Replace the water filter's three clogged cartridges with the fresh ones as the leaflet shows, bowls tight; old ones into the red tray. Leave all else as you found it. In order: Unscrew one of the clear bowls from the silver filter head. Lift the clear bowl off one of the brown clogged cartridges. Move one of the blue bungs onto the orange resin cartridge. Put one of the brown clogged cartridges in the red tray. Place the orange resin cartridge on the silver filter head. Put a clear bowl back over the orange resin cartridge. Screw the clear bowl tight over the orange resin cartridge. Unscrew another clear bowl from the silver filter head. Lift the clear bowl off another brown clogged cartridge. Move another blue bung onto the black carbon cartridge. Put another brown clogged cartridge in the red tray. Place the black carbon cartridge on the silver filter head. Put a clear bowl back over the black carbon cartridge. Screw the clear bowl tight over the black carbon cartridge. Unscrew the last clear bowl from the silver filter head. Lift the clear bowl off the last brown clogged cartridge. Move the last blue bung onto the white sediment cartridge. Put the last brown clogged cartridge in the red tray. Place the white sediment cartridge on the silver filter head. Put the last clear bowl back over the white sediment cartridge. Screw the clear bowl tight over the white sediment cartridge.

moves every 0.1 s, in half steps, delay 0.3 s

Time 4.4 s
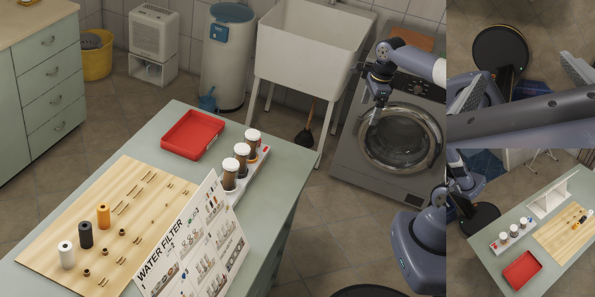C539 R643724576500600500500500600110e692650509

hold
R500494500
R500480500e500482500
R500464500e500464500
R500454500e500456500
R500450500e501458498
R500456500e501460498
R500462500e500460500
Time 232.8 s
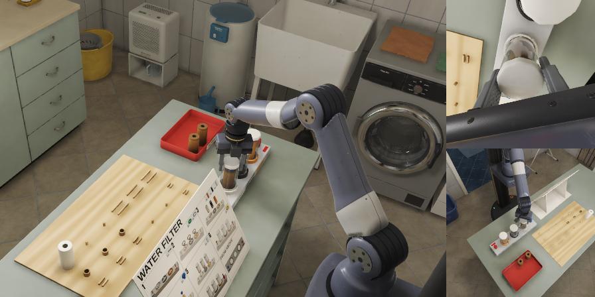C539 R535769545500600499594500533055e577663488

R501498498502396501500
R501498498502396501500
R501498498502396501500
R501498498502398501500
R501498498501396503500
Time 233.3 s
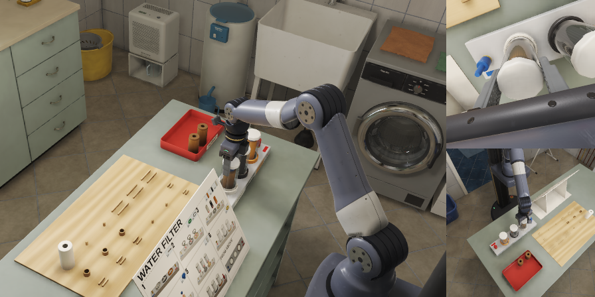C539 R535769545500600500526500597055e576663488

R501498498501398503500
R501498498501398503500
R501496498499402502500
R501494498499426502500
R501492498499454502500
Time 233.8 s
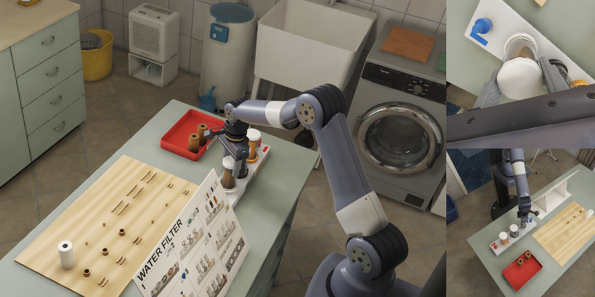C539 R535769545501600500435500576055e576663488

R501494498500478500500
R501496498500492500500
hold
hold
R502484501
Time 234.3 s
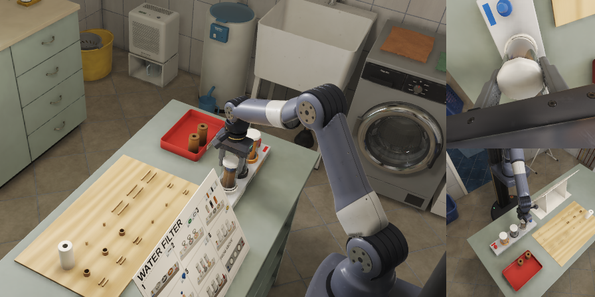C539 R535768545500600500410500545055e577663488

R502468501
R503446499
R501430498
R501410498
R503406497500504500500
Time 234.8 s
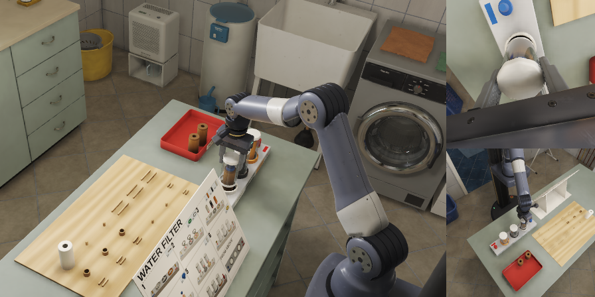C539 R535761545500600500411500545055e578661486

R514420493500514500500
R526448488500524500500
R533480485500530500500
R534502483500534500500
R534512483500534500500
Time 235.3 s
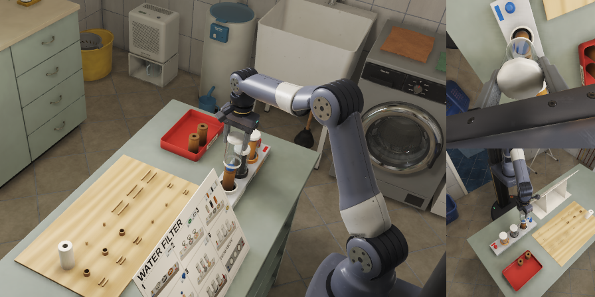C539 R537741543500600500415500553055e584653479

R534516483500534500500
R536526484500534500500
R536540484500534500500
R534552483500534500500
R535560481500536500500
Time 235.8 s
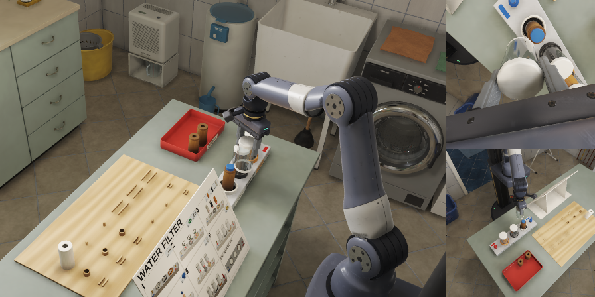C539 R547745539500600500437500577055e589649476

R537564482500536500500
R533560485500534500500
R531554486500530500500
R528548487500526500500
R520534489500518500500
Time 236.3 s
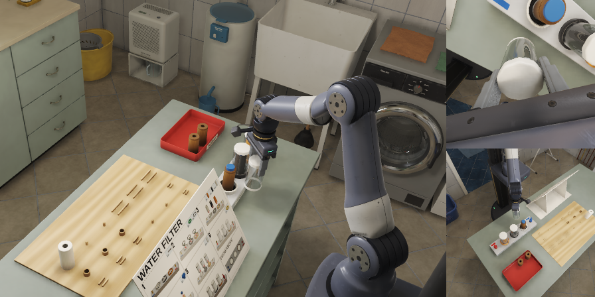C539 R556761535500600500465500594055e590650478

R512524492500512500500
R506512496500506500500
hold
hold
R501510498
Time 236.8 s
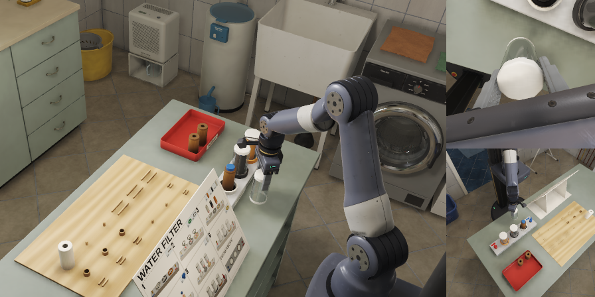C539 R560770533500600500481500598055e590651481

R503524499
R502534501
R500538500
R501534498
R501524498
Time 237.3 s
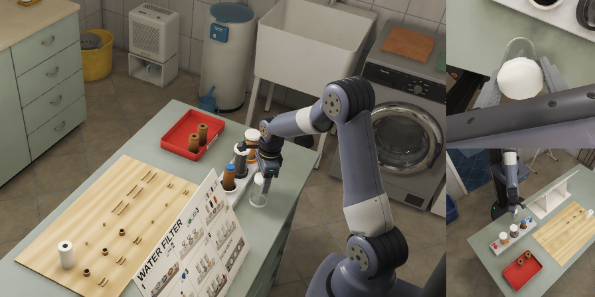C539 R560775533500600500481500598055e589654484

R501510498
R501502498500500500521
hold
hold
hold
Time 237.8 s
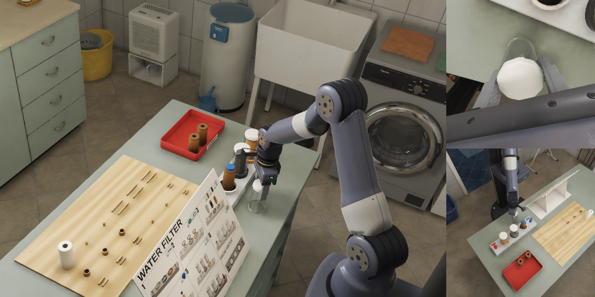C539 R560781533500600500481500598057e587656486

hold
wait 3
R503492499500506500500
R503482499500512500500
R500470500500520500500
R500460500500528500500
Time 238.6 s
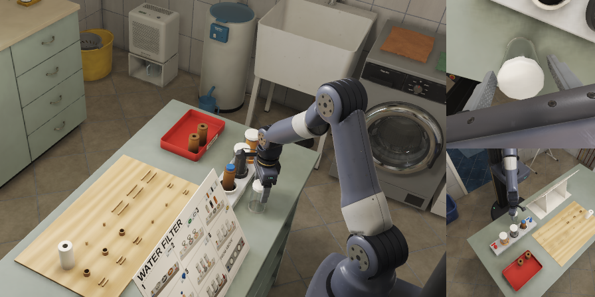C539 R560780533500600500481500598076e587656486

R500454500500534500500
R500448500500536500500
R497450501502536501500
R491454505505536504500
R478466510509534509500
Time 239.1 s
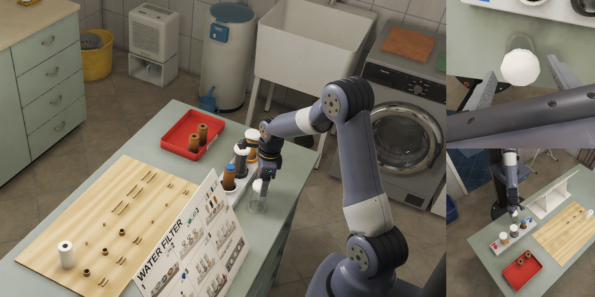C539 R560771533500600500505500600076e590651481

R469476514512534512472
R463482518515530516500
R460482519517530516500
R460482519514530517500
R460482519513530519500
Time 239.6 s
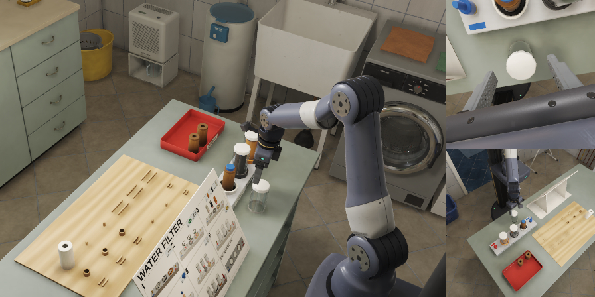C539 R555761535494599508538495592069e592648475

R462484520513528519500
R462484520512528521500
R460482519511528523500
R461482517511528523500
R464488516510526522500
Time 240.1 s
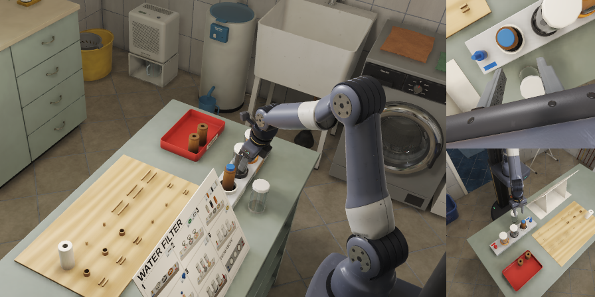C539 R544757541482595525563492578048e591647473

R469496514509520519500
R482514510506512511500
R495526502502506505500
R500518500501502503500
hold
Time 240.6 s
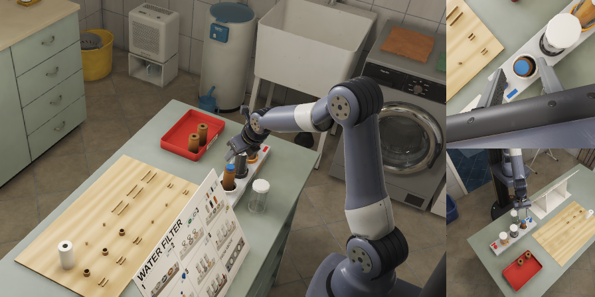C539 R534755546471588538580500560048e588647473

hold
R502516501
R500532500
R500540500
R500534500
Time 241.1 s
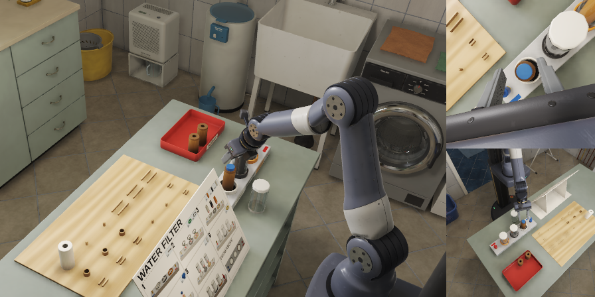C539 R534759546471587539580500560048e587649475

R503520499
hold
hold
R500498500500500500460
R500498500500500500460
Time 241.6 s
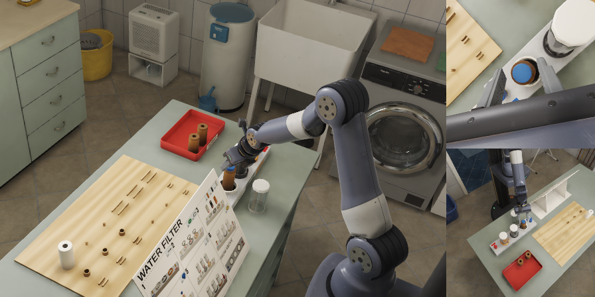C539 R534766546471587539580500560048e584652478

R501500498500500500460
R503498499500500500464
hold
hold
hold
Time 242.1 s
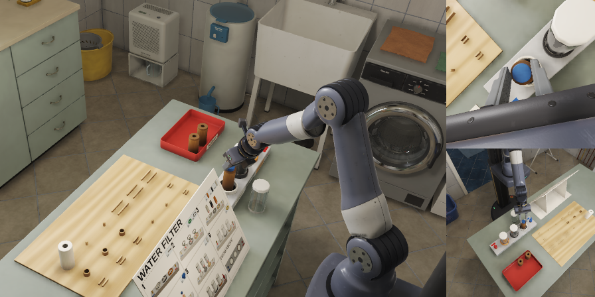C539 R534766546471587539580500560027e584652478

R501500498
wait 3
R500484500
R500466500
R501442498
R499426497
R485414489500496500500
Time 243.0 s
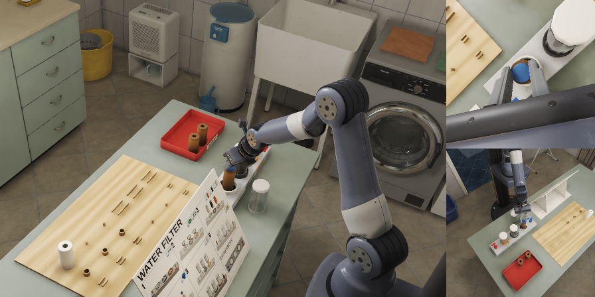C539 R534763546471587539580500560026e585650476

R467412476498492499500
R445432457499488497500
R426458442499486497500
R417478437498484499500
R413484436498482499500
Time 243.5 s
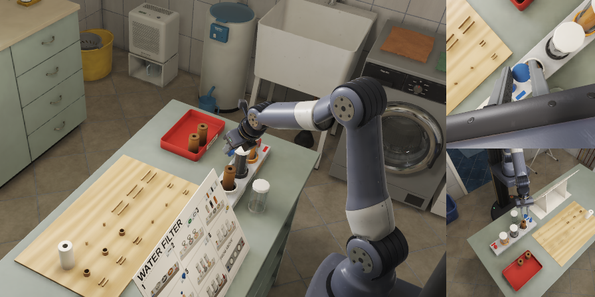C539 R529743542470588537578500563026e590644466

R414486434498482499500
R415488432498482499500
R414488434498482499500
R415486437497482501500
R416486435497482501500
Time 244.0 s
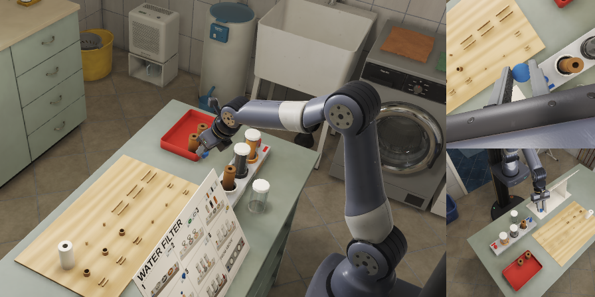C539 R506738525466589532567499574026e582645460

R416486433500482500500
R414490434500482500500
R414492434499482502500
R417502436499482502500
R416514435499482502500
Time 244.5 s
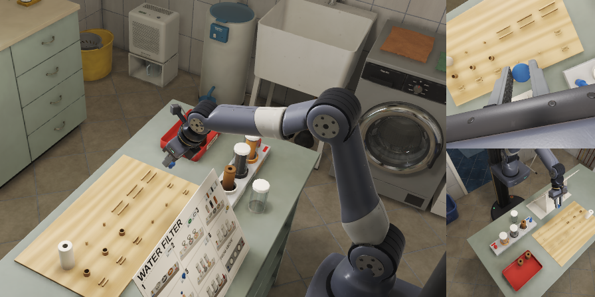C539 R482735507462589525554499584026e571649457

R420528439499482502500
R422540440499482502500
R424548441501484503500
R426550442501484503500
R427550444500484504500
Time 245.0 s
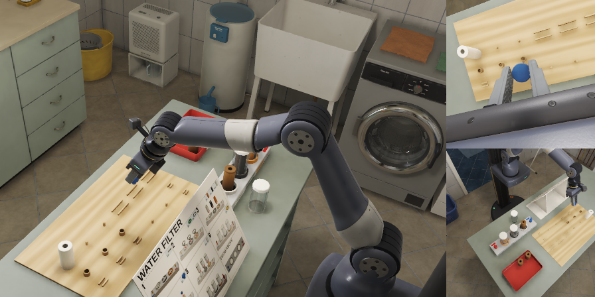C539 R459739490459589518539500592026e557659454

R427550444500484504500
R427550442501484503500
R429548443501486503500
R435544450500486504500
R443538456500488504500
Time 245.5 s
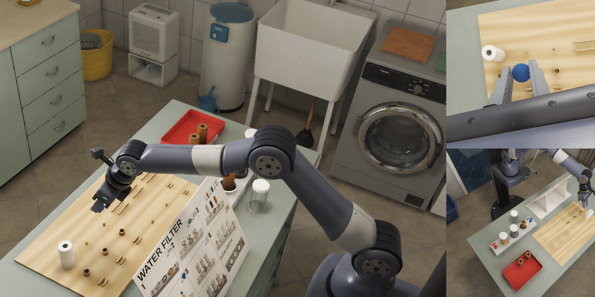C539 R438753474455588512525500597026e541676450

R458528467501490503500
R474518479499494502500
R489508491
hold
R502496501
